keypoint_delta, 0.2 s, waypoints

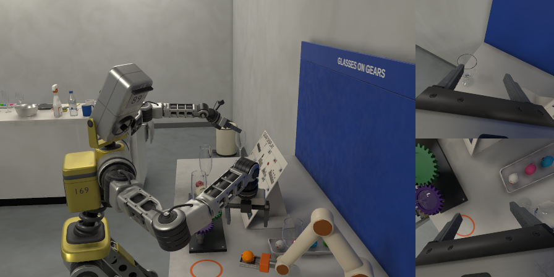R 115 626 1054, 5 97 25, 99 0 -17, 107. L 131 553 1860, 78 53 31, 37 0 -93, 89. Base. Camera 769, -1 31 95, 100 2 0

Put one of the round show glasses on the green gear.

R500500500 L511512532504495521487496514 B500500500
